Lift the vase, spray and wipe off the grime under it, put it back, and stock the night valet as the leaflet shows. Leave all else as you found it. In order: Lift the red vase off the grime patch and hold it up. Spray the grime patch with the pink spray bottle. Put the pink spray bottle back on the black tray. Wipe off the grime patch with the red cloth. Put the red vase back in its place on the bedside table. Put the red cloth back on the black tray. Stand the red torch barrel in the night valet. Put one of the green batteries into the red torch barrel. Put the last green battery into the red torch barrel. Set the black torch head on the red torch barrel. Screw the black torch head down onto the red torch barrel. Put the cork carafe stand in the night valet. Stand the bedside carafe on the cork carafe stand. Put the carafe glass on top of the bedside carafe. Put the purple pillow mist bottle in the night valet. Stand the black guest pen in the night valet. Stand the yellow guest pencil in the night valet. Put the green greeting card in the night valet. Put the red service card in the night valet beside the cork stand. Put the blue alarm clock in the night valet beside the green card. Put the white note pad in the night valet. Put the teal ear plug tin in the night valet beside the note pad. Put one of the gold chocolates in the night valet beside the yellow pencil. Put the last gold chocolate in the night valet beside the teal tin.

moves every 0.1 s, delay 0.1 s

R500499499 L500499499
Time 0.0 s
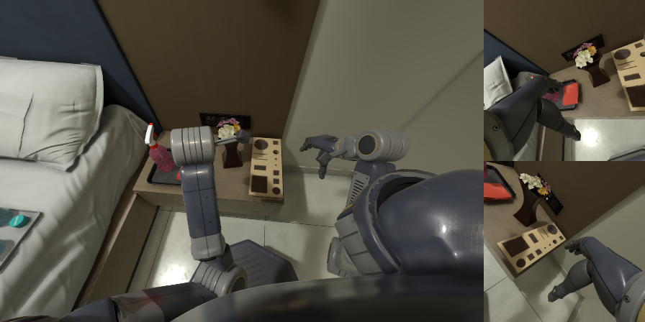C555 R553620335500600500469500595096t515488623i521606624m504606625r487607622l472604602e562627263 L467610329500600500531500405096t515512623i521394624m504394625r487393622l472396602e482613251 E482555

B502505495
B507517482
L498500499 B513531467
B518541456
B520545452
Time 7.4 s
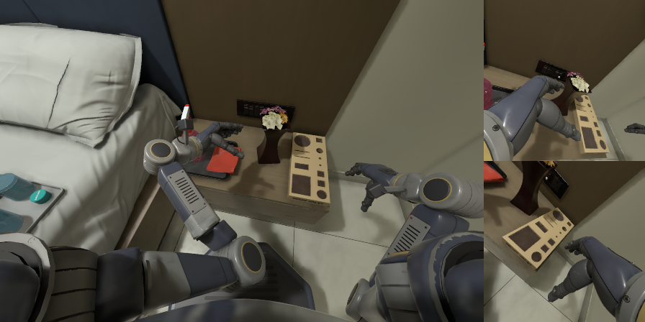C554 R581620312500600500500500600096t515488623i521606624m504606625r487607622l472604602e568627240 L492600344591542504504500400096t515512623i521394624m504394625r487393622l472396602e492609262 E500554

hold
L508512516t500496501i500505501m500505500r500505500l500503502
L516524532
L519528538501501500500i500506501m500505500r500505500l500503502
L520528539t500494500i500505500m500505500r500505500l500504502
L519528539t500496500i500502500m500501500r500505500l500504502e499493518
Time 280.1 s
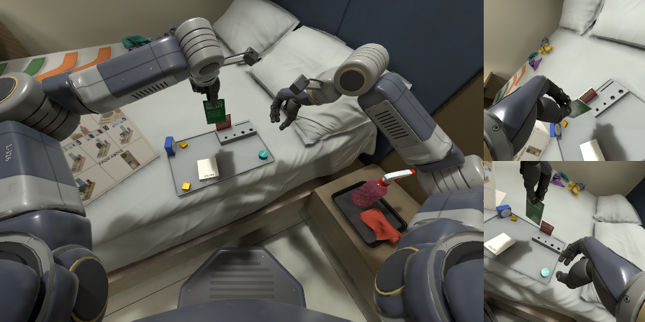C554 R519589353479598493459498591019t515530624i524564626m506564626r490540566l478539559e601575293 L470581365499600507524508403000t515462624i524449626m505448625r490458556l478458551e406546311 E500554

R466510534499500508500 L469499458499506500500
R466510533498500508500e473503521 L469498459499506500500
R466510533499501508500 L469499459500507500500i497509496m500505498r499499500
R466510533499501508500 L469499459500507500500
R465510533499501508500 L470498458499506500500e467511456
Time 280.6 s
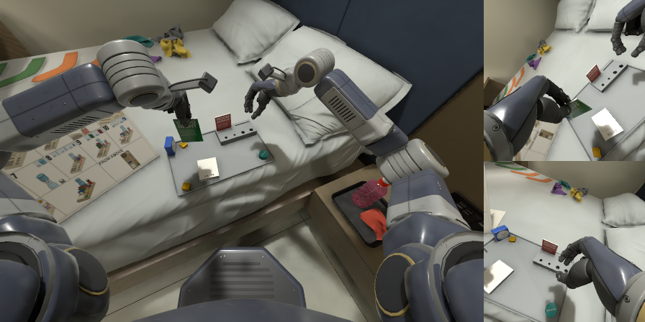C554 R500594371465593489459496591019t515530624i524564626m506564626r490540566l478539559e586578305 L453581343499600508512508401000t515462624i524450626m506448625r490457556l478458551e384549294 E500554

R466510534498501508500 L470498458499506500500e470513451
R467511533498500508500 L472499462499506499500e475518450
R471517528499500507500 L483499477
R478524522500501505500 L495499492500501500500
R490519513500501503500
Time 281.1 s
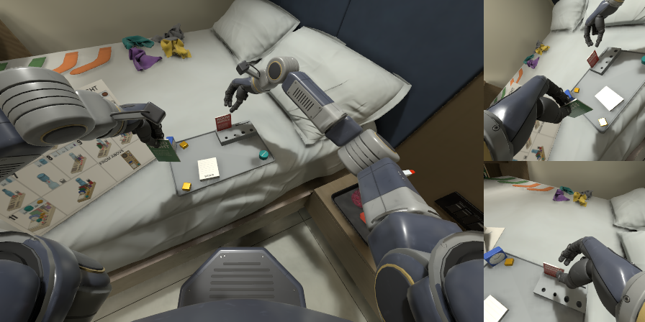C554 R482603388454587485460494591019t515530624i524564626m506564626r490540566l478539559e567579314 L440580326500600507503507400000t515462624i524450625m506447625r489457556l478458551e371556271 E500554

R498509504
L501499498
hold
hold
hold
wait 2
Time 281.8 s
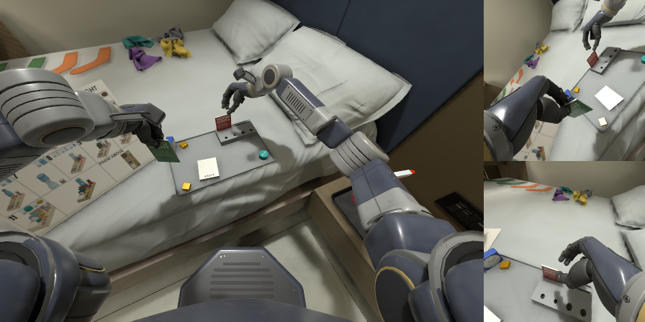C554 R480607391452587485460494592019t515530624i524564626m506564626r490540566l478539559e563581314 L440580326500600507503507400000t515462624i524450625m506447625r489457556l478458551e370556270 E500554

hold
R501499498
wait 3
R501508499 Lt503486495i498507497m500506497
R501516499501500501500
R501518499
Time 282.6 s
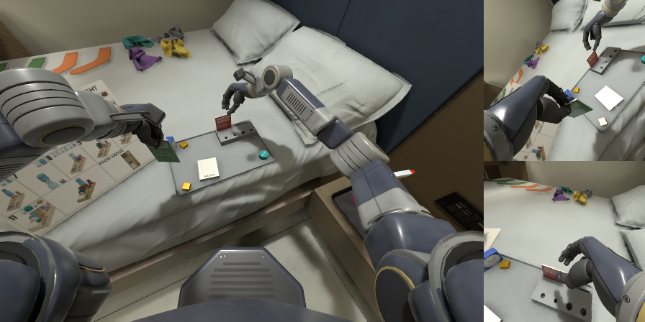C554 R480608390452587485460494592019t515530624i524564626m506564626r490540566l478539559e563582314 L440580326500600507503507400000t515462624i524449625m506448625r489457556l478458551e370556270 E500554

R501515499 L501499499
R500509499
R500505499
hold
hold
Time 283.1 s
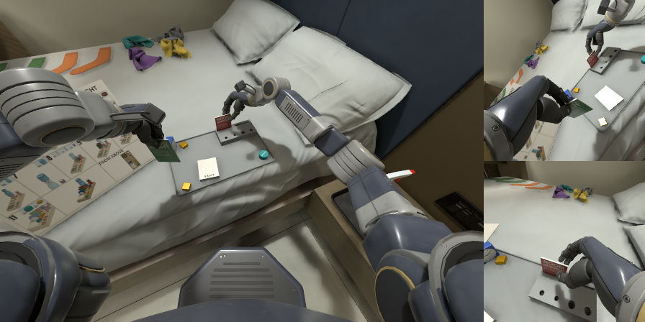C554 R480615390451586486461492592019t515530624i524564626m506564626r490540566l478539559e563587312 L440580326500600507503507400000t515462624i524449625m506448625r489457556l478458551e371556270 E500554

Rt500504500i500495500m500495500
Rt500505500m500494500
Ri500494500m500494499
Rt500504500i500494499m500494499
Rt500504500i500494500m500494500
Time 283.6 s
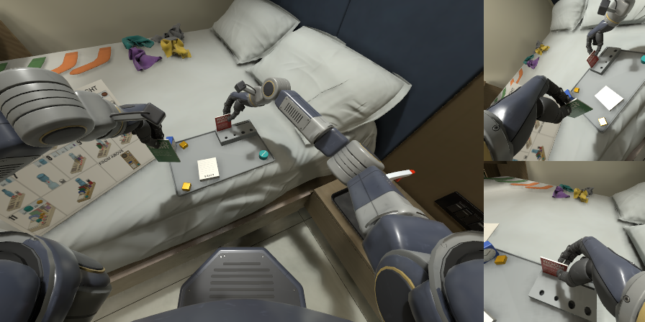C554 R480616390451586486461492592010t515534624i524559626m506559626r490540566l478539559e563587312 L440580326500600507503507400000t515462624i524449625m506448625r489457556l478458551e370556270 E500554

Rt500504500i500495500
Rt500504500i500495500m500495500
Rt500504500
Rt500504499m500498499
Rt501510496i499496498m500496497r500500498l501501498
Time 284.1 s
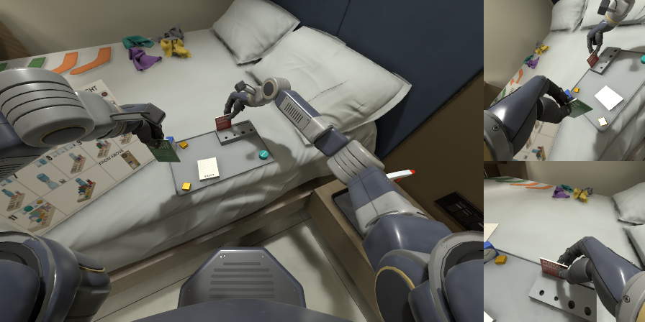C554 R480615390451586486461492592000t515537625i524553626m506552626r490540566l478539559e563587312 L440580326500600507503507400000t515462624i524449625m506448625r489457556l478458551e370556270 E500554

Rt502515494i498494497m500494496r500500497
Rl501501497
Ri498493497m499493497r500500497
Ri498492497r500500497l500500498
Rr500500497l500500498
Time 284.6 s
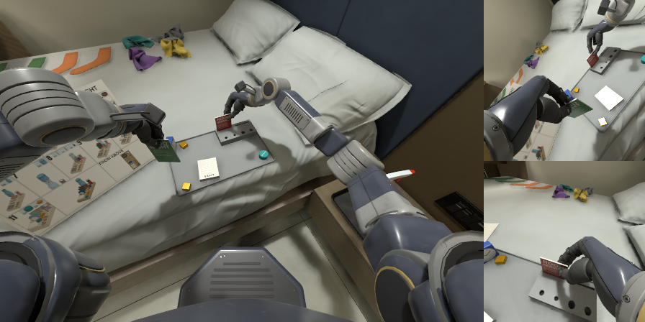C554 R480616390451586486461492592000t515539624i524553625m506552625r490540563l479540556e563587312 L440580326500600507503507400000t515462624i524449625m506448625r489457556l478458551e371556270 E500554

R500497499
R500488499r500500497l500501498e502492503
R502478498e505488504
R510472491500501500500
R518470483500503500500t501514495r500501498l500501498
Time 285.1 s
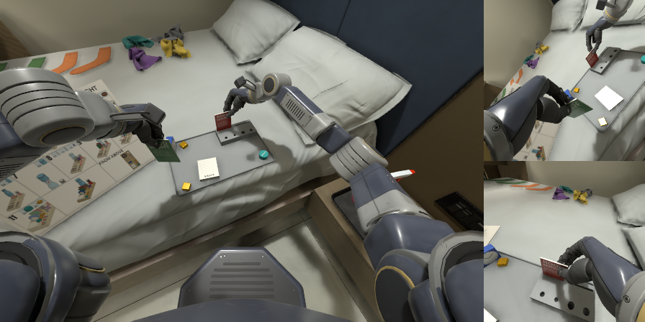C554 R480611390451586486461492592000t515539624i524552625m506552625r491540559l479541553e564584313 L440580326500600507503507400000t515462624i524449625m506448625r489457556l478458551e371556270 E500554

R527476474500504500500
R533483468499505500500
R536487465499505500500r499501499l500500499e538508477
R536488465500505500500e536507475
R536488465499505500500e532508473
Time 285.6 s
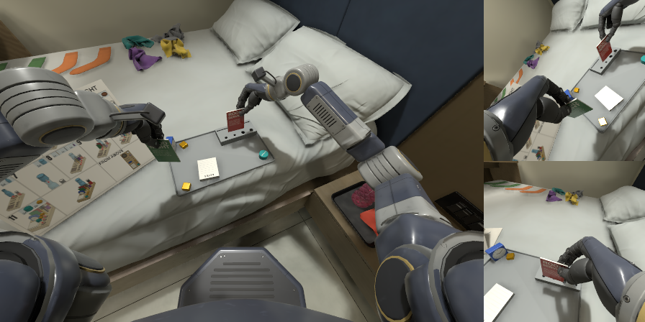C554 R495599376450586491468492595000t515539624i524552625m506552625r490541557l478542551e582585305 L440580326500600507503507400000t515462624i524449625m506448625r489457556l478458551e370556270 E500554

R536488465499505500500r500502500e529507472
R536488465499505500500e527506471
R536488465499505500500e525506470
R536487465500505500500e523506468
R536487465500505500500e520505467
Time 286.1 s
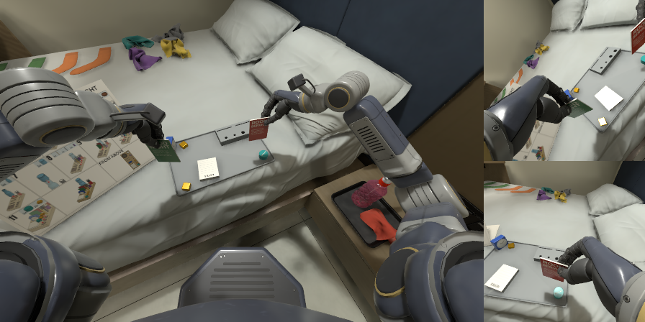C554 R515592357450586496479492597000t515539624i524552625m506552625r490543556l478542551e598589288 L440580326500600507503507400000t515462624i524449625m506448625r489457556l478458551e370556270 E500554

R536487466499505500500e518504466
R536487466499505500500e516503465
R535487465499505500500e514504464
R535488465499505500500e512504463
R536487465499505500500e510503462
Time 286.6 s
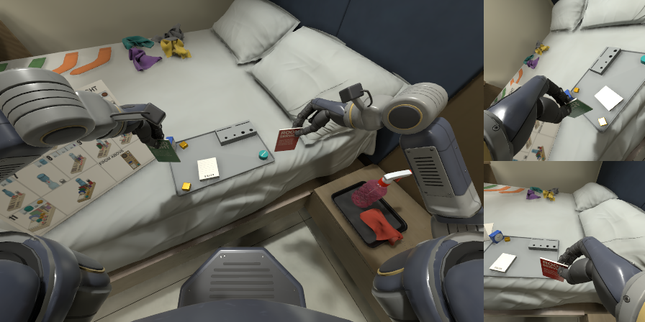C554 R535585339449586502490492599000t515539624i524552625m506552625r490543556l478542551e608593268 L440580326500600507503507400000t515462624i524449625m506448625r489457556l478458551e370556271 E500554

R534488468500505500500e506502465
R520492480500503500500
R506497493
hold
hold
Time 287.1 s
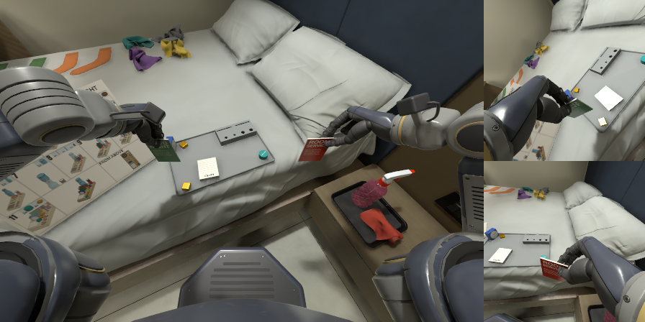C554 R548580326450586505498492600000t515539624i524552625m506552625r490543556l478542551e610594254 L440580326500600507503507400000t515462624i524449625m506448625r489457556l478458551e370556271 E500554

hold
Lt503486495m499507496
B499498498
B496492491
B492484481
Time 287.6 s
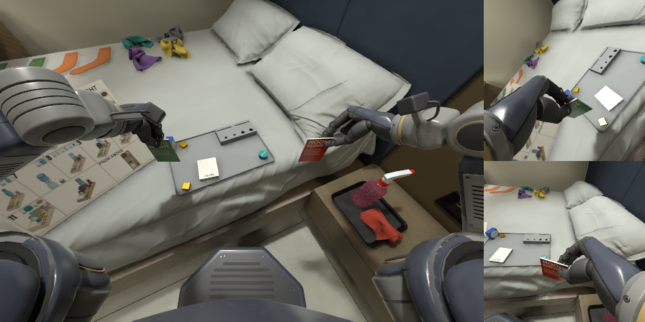C554 R548580326450586505497493600000t515539624i524552625m506552625r490543556l478542551e611594254 L440580326500600507503507400000t515462624i524449625m506448625r489457556l478458551e371556271 E500554

B487476471
B483469463
B479463455
B476457447
B473452441
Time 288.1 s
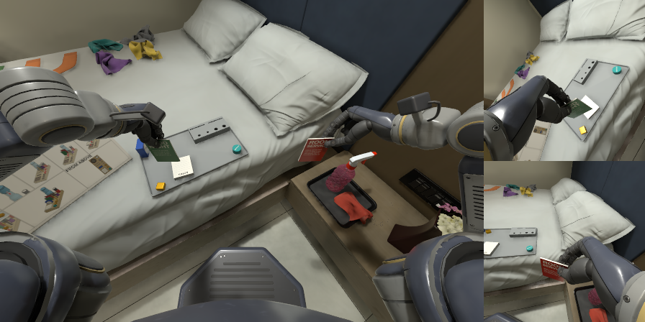C554 R548580326450586505497493600000t515539624i524552625m506552625r490543556l478542551e611594254 L440580326500600507503507400000t515462624i524449626m505448625r489457556l478458551e371556270 E500554

B470448436
B467445432
B466443429
L500499498500500500500m500506497 B466442428
B466443428
